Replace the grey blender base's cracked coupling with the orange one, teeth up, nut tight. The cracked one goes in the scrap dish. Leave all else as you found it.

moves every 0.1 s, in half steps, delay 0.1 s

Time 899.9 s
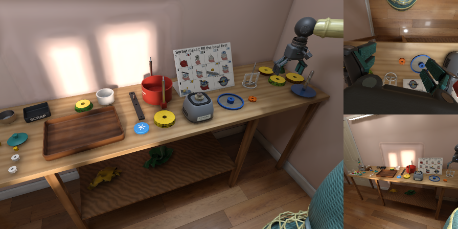C540 R652635496500600500400500491112e754569434

hold
B500500502
B500500508
B500500517
B500500526
R497500499 B500500534
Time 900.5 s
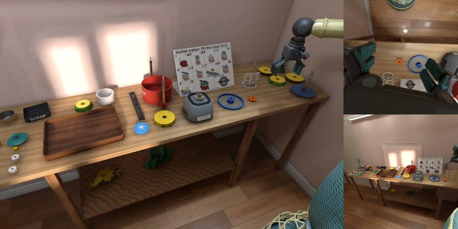C540 R647635494500600500401500488112e752569435

R497500499 B500500541
B500500548
R497500499 B500500555
B500500562
B500500567
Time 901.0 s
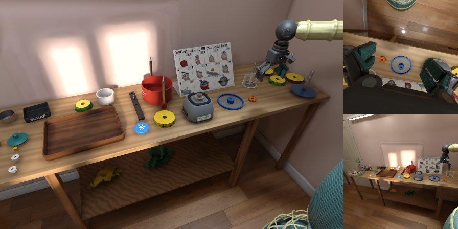C540 R621635481500600500404500470112e737569441

R499500498 B500500572
B500500575
B500500579
B500500580
B500500582
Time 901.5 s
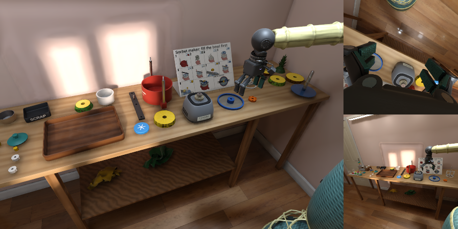C540 R587635451501600500417500445112e710569446

B500500582
B500500582
B500500581
B500500579
B500500575
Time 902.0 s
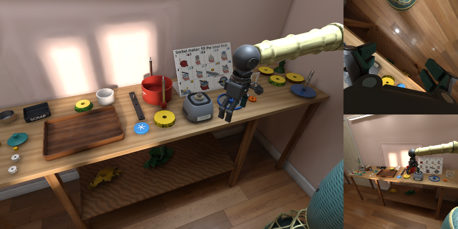C540 R561635409501600500437501422112e679569442

B500500571
B500500566
B500500561
B500500556
B500500549
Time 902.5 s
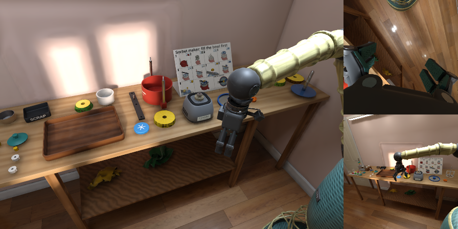C540 R550635370501600500459501409112e656569431

B500500541
R501498502 B500500533
B500500525
R501500502 B500500517
R502500503 B500500509
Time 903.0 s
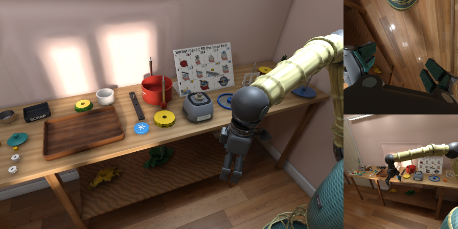C540 R548635350501600500472501404112e644569423

hold
hold
hold
R499500503
R500502519500506500500
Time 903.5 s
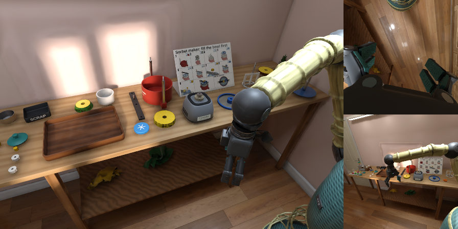C540 R548635349500600500473500404112e643569422

R498504540500514500493
R498506567500522500500
R498508587500528500493e525494543
R496508600500534500500e530496550
R497510604500536500495e529496545
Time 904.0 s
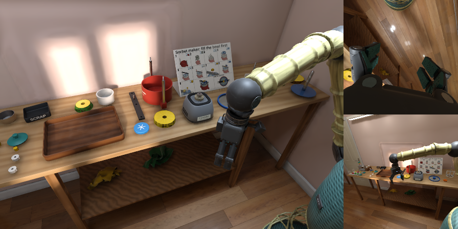C540 R548636365500600500455500411100e647568429

R497510604500534500500e530498543
R497510604502534499496e528498539
R497510604502534499500e526498536
R497510604502534499495e525500534
R497508604501536502500e524502532
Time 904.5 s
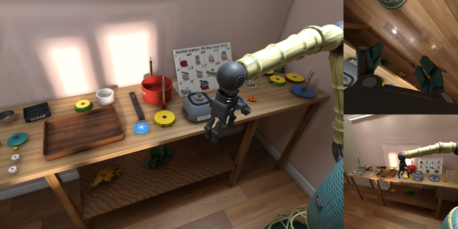C540 R547639394501600499428500430088e655568441

R495508605501536502496e523502531
R497510604502534499500e517502529
R496510603502534499495e515504526
R496510603500534500500e515504526
R497510604500534500496e513506525
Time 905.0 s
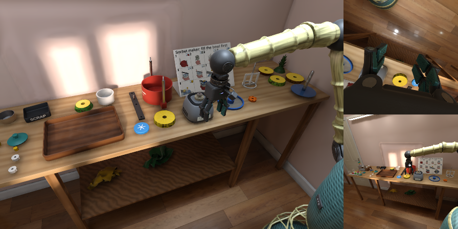C540 R545642423501600499409500458076e661569450

R497510604503534501500e510506524
R496510603503536501495e507508524
R496508603502536499500e503508521
R497510604502534499496e501510521
R497510604500534500500e499510522
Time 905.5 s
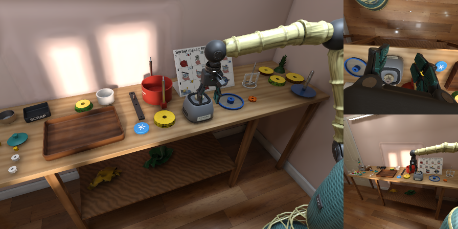C540 R544645451501600499401501490063e663571457

R496510603501534502495e496512521
R496510603503534501500e493514520
R496510603502534499496e489516521
R496510600500534500500e487516522
R496508591501530502500e488516519
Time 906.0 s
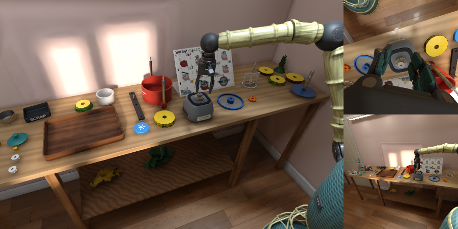C540 R543648480501600499403501522052e662575464

R498506567503522501500e489512513
R498504540502514499500
R499500522502508499500
R500500507503504501500
hold
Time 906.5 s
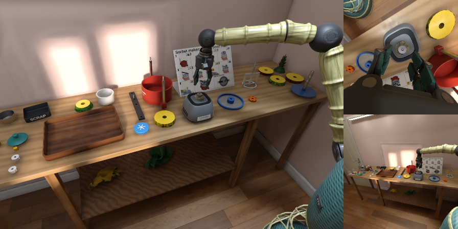C540 R543649494501600499407501538052e659578467

hold
R500500500500500500500
hold
R500502500500498500494
R495518496500492500500
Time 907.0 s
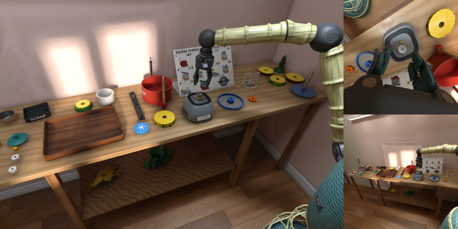C540 R543649494500600500407500538052e659578467

R494540494500488500490
R494560497500486500500
R496564498500486500500e493518523
R499552498500490500500
R500534500
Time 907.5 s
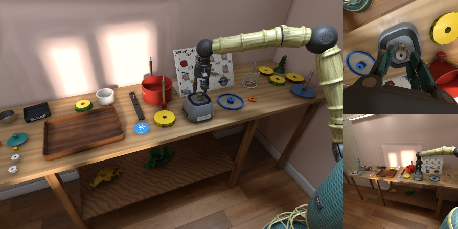C540 R541662493501600500404501527042e657581470

R501516497
hold
hold
R500500500500500500474
hold
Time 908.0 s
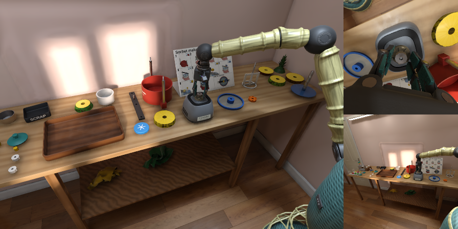C540 R541666493500600500404500526042e657582472

hold
hold
R500498500
hold
hold
R500498500500484500500
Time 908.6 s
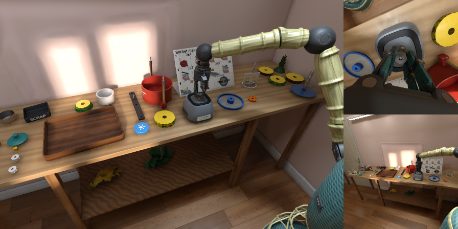C540 R541666493500600500404500526025e657582472

R500498500500464500500
R501498502500434500500e512522540
R501498502500408500500
R501498502500394500500e515536556
R501498502500392500500
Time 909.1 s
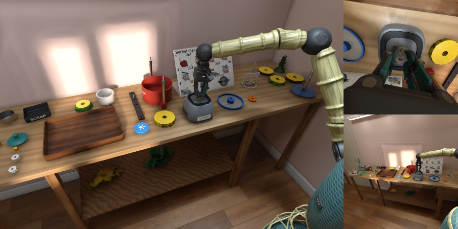C540 R541666493501600500404501471025e658586479

R501498502500394500500e511538549
R501498502500394500500
R501498502500394500500e508540544
R501498502500394500500
R501498502500394500500
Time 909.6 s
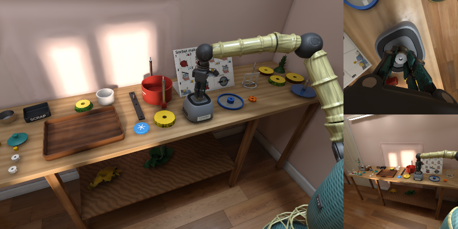C540 R541666493501600500473500404025e661596491

R501498502501396502500e504536535
R501498502501396502500
R501498502500394500500e502536531
R501498502502394499500
R501498502501394502500
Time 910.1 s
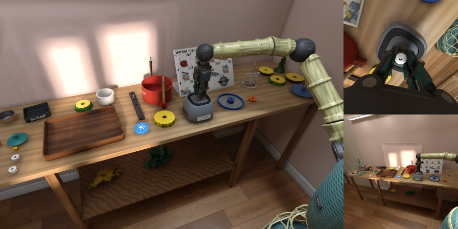C540 R541666493500600500566500425025e661605500

R501500502501394502500e501534525
R502500503502394499500
R502500503500394500500
R501500502501396502500e499530522
R501500502501394502500
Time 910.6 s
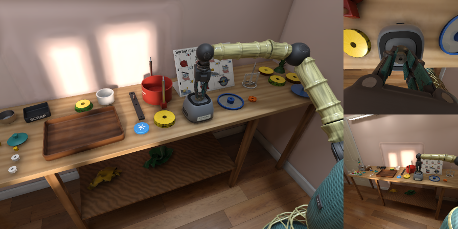C540 R541665493500600500599500515025e661613506

R501500502500394500500
R501500502500394500500e498528515
R501500502501400502500
R501500502501430502500
R501500502500464500512
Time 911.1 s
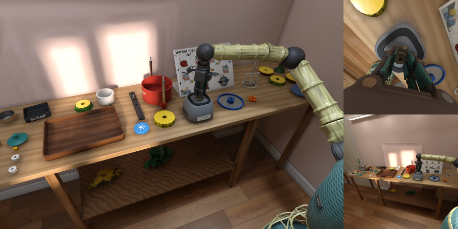C540 R541665493499600500546501589025e660620510

hold
hold
hold
R500498496500506500500
R498498497500544500500e500494496
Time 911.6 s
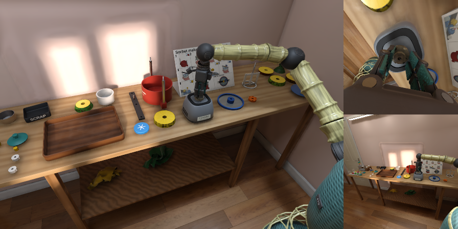C540 R541665493500600499538501593038e660621511

R499500498500584500500
R501500497500604500500e503478489
R501496497500608500500
R500498500500606500500e502474485
R500498500500606500500
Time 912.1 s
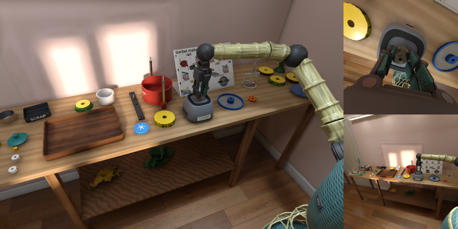C540 R541665493499600500594501535038e661616508

R503498501500608500500e504474484
R502498499500606500500
R502500499500606500500e500472481
R499498498500608500500
R499498498500606500500e497468476
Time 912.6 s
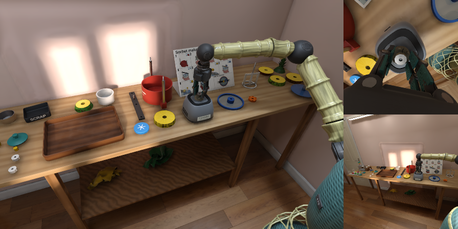C540 R541666493499600500580501440038e662609503

R499498498500606500500
R501498497500608500500e498468473
R502498499500608500500
R500498500500606500500
R499498498500606500500e495466464
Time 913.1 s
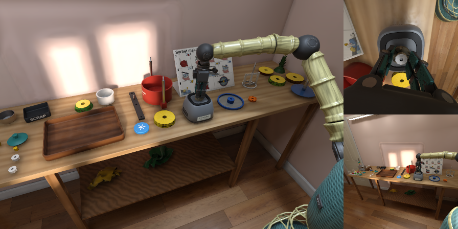C540 R541666493500600500491500400038e661600496

R501498497500606500500
R502500499500606500500
R499498498500606500500e493464457
R499498498500606500500
R500498500500606500500e490466452
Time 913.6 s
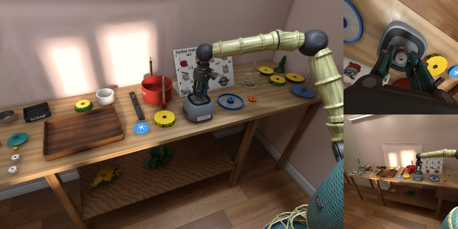C540 R541666493501600500411501454038e660590485

R501498497500606500500
R501498497500606500500e485468444
R499498498500608500500
R499498498500606500500e482470438
R499500498500606500500
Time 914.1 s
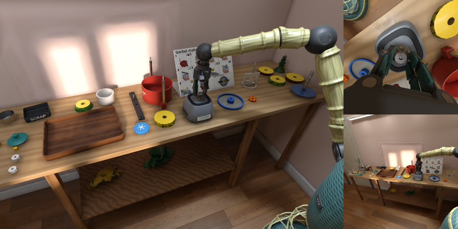C540 R541665493500600499414501551038e656581470

R501500497500606500500e476474433
R499498498500598500500
R500498500501562502500
hold
hold
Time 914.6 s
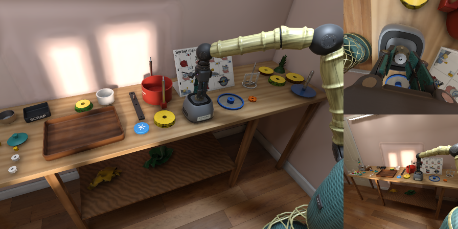C540 R541665493499600499475500597038e650575454

R499498498500500500478
hold
hold
hold
hold
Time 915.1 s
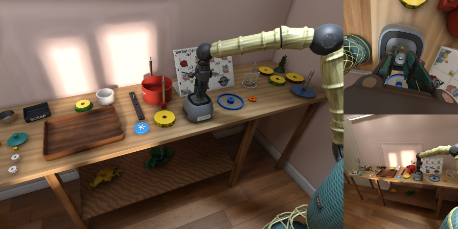C540 R541665493499600499476500597026e650574453

hold
R501500502500454500500e514510536
R501500502502410499500e524520565
R500500500500396500500
R501500502500394500500e526528571
R501500502500394500500
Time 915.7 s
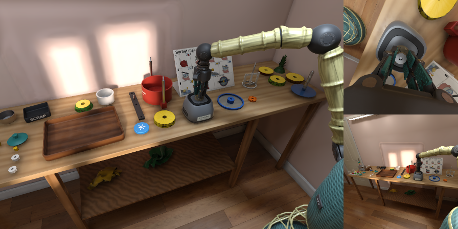C540 R541665493500600500430500572025e654578463

R501500502498394501500e521534567
R501500502500394500500
R501500502500394500500e515538561
R501500502500394500500
R501500502500394500500e508538553
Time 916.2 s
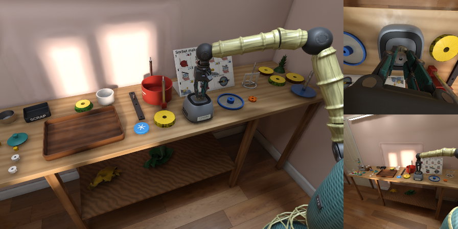C540 R541665493500600500402500480025e659586480

R501500502500396500500
R501500502500396500500e506538545
R501500502502394499500
R501500502500394500500e503538540
R501500502500394500500
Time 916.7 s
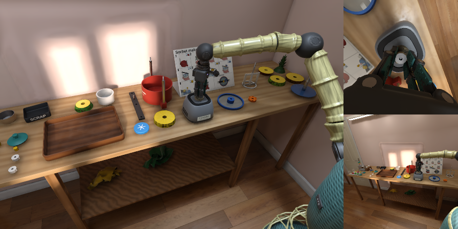C540 R541665493500600500464500407025e661596492

R501502502502394499500e500536532
R501502502502396499500
R501502502500396500500e501536530
R501502502500394500500
R501502502500394500500
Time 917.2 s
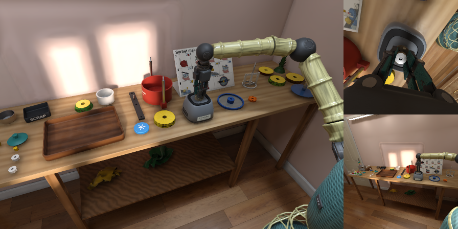C540 R541665493500600500558500419025e661606501

R501502502501396502500e500532523
R501502502501394502500
R501502502500394500500e499532522
R501502502502394499500
R501502502501394502500
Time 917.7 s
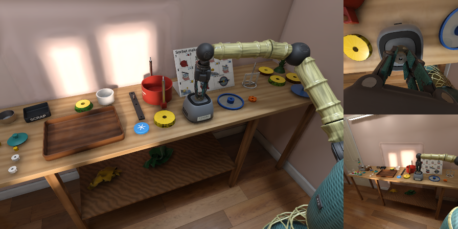C540 R541665493500600500600500505025e661614506

R501502502501394502500e499528517
R501502502502394499500
R501502502500400500500e496526514
R501502502500432500500
R501502502502466499512
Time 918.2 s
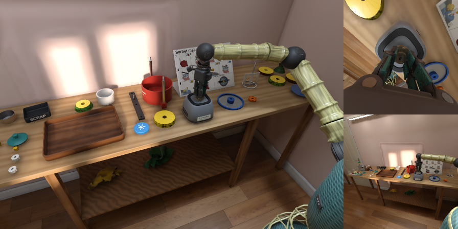C540 R541665493499600499551501586025e660620510

R501502502502486499500
hold
R501500497500500500500
R499498494500508500500
R500498496500546500500
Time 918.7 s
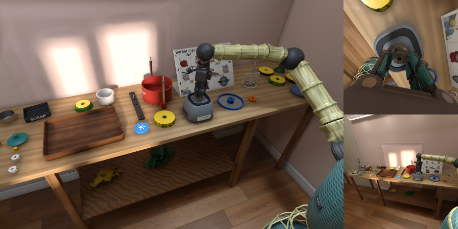C540 R541665494500600500536500593038e660621511

R499500498500586500500e502484492
R499500498500602500500
R499500498500606500500e505478488
R501498497500608500500
R501498497500606500500
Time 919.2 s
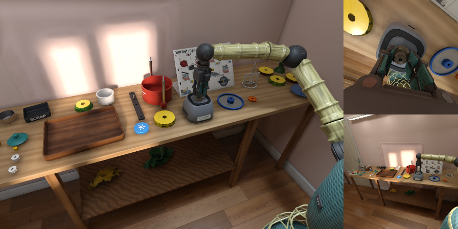C540 R541665493500600500589500545038e660617508

R502496499500606500500e504474484
R503498501500608500500
R501498502500608500500e503472482
R499498498500606500500
R499498498500606500500e500470477
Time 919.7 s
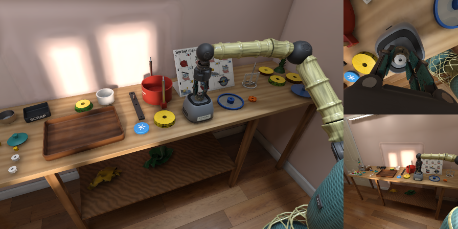C540 R541665493500600500585500448038e661609503

R501500497500606500500
R500498500500606500500e501468474
R501498497500606500500
R499498498500608500500e498466469
R501498497500608500500
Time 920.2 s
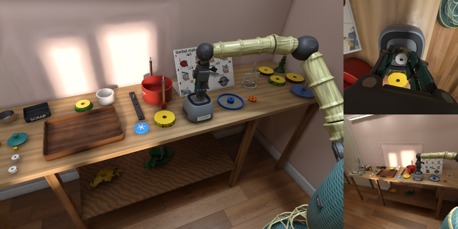C540 R541665493500600500502500400038e661600496

R500498500500606500500e496466463
R501498497500606500500
R499498498500606500500e493464457
R501498497500606500500
R500500500500606500500e490466452
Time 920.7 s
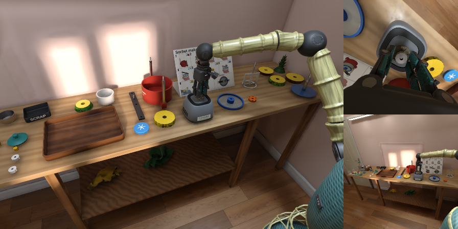C540 R541665493501600500416500446038e660590485

R499498498500606500500
R499498498500608500500e486466445
R501498497500608500500
R502500499500606500500e482470438
R499500498500606500500
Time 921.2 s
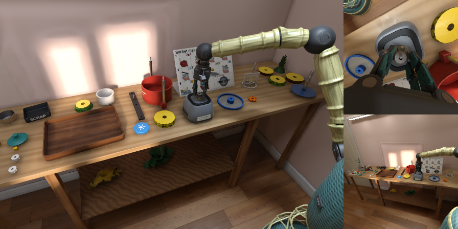C540 R541665493500600499409501543038e656581471

R499498498500606500500e477474434
R499496498500598500500
R502498499500562500500
hold
R500500500
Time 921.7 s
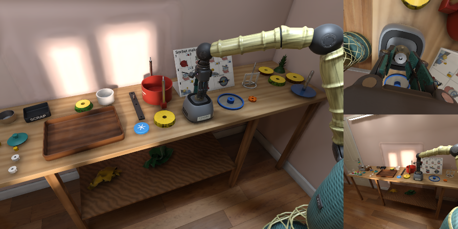C540 R541665493500600499474501597038e651575455

R499500498500500500478
hold
hold
hold
R500498500
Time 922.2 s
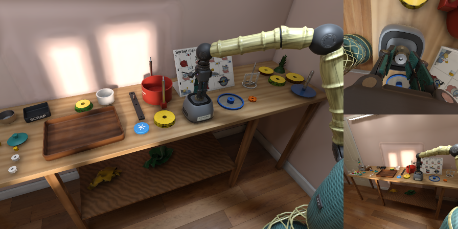C540 R541665493500600499475501597038e650575454

R501498502
hold
hold
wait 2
R500498500502454499500e515510533
R500498500502410499500
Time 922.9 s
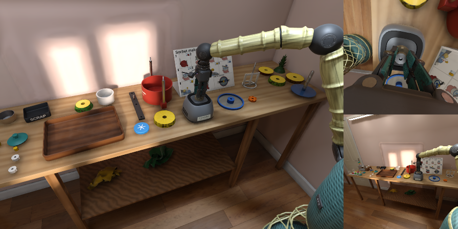C540 R541665493500600499475501597026e651575455

R501498502498396501500e528524572
R501498502498394501500
R501498502500392500500e524532567
R501498502500394500500
R501498502498394501500e519536563
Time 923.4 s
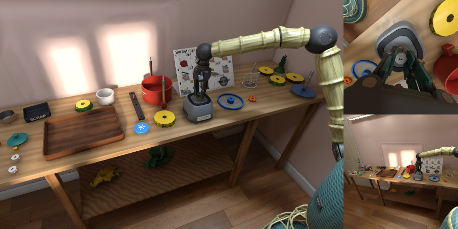C540 R541665493501600500408501538025e656581471

R501498502500394500500
R501498502500394500500e512538556
R501500502500394500500
R501500502500394500500e508540549
R501500502500394500500
